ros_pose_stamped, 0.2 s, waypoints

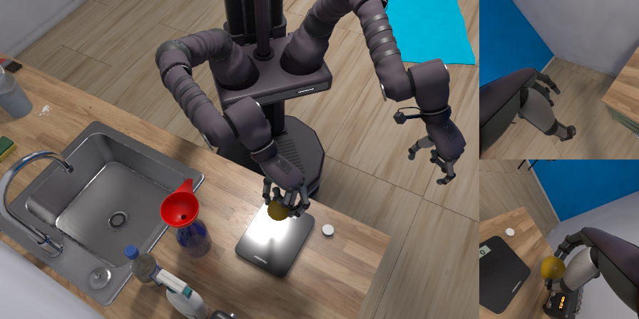R 769 -165 251, 32 -23 -92, 60 80 1, 47, tips 17 10 140, 21 74 141, 4 71 141, -9 32 70, -22 32 62. L 758 228 232, 0 -5 -100, -93 -36 2, 50, tips 15 4 140, 15 -88 140, 7 -35 79, -9 -32 70, -23 -32 62. Camera 1186 -292 1109, -56 6 -83, 23 97 -9
right_pose: {position: {x: 0.7691, y: -0.1649, z: 0.2508}, orientation: {x: 0.313, y: 0.928, z: -0.060, w: 0.192}}
right_gripper: {position: 0.0475}
right_thumb: {thumb_x: 0.0165, thumb_y: 0.0098, thumb_z: 0.1401}
right_index: {index_x: 0.0213, index_y: 0.0736, index_z: 0.1409}
right_middle: {middle_x: 0.0038, middle_y: 0.0709, middle_z: 0.1413}
right_ring: {ring_x: -0.0089, ring_y: 0.0322, ring_z: 0.0701}
right_little: {little_x: -0.0223, little_y: 0.0315, little_z: 0.0623}
left_pose: {position: {x: 0.7584, y: 0.2284, z: 0.2324}, orientation: {x: 0.823, y: -0.567, z: 0.013, w: 0.024}}
left_gripper: {position: 0.0502}
left_thumb: {thumb_x: 0.0152, thumb_y: 0.0040, thumb_z: 0.1396}
left_index: {index_x: 0.0150, index_y: -0.0876, index_z: 0.1404}
left_middle: {middle_x: 0.0068, middle_y: -0.0349, middle_z: 0.0793}
left_ring: {ring_x: -0.0088, ring_y: -0.0321, ring_z: 0.0699}
left_little: {little_x: -0.0226, little_y: -0.0318, little_z: 0.0624}

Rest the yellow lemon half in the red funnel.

right_pose: {position: {x: 0.7509, y: -0.2427, z: 0.2808}, orientation: {x: 0.327, y: 0.924, z: -0.063, w: 0.189}}
right_gripper: {position: 0.0338}
right_thumb: {thumb_x: 0.0171, thumb_y: 0.0123, thumb_z: 0.1399}
right_index: {index_x: 0.0213, index_y: 0.0722, index_z: 0.1407}
right_middle: {middle_x: 0.0038, middle_y: 0.0694, middle_z: 0.1409}
right_ring: {ring_x: -0.0089, ring_y: 0.0322, ring_z: 0.0704}
right_little: {little_x: -0.0224, little_y: 0.0312, little_z: 0.0628}
left_pose: {position: {x: 0.7584, y: 0.2289, z: 0.2323}, orientation: {x: 0.823, y: -0.567, z: 0.014, w: 0.025}}
left_gripper: {position: 0.0507}
left_thumb: {thumb_x: 0.0152, thumb_y: 0.0041, thumb_z: 0.1395}
left_index: {index_x: 0.0151, index_y: -0.0881, index_z: 0.1400}
left_middle: {middle_x: 0.0068, middle_y: -0.0349, middle_z: 0.0795}
left_ring: {ring_x: -0.0088, ring_y: -0.0323, ring_z: 0.0692}
left_little: {little_x: -0.0226, little_y: -0.0319, little_z: 0.0618}
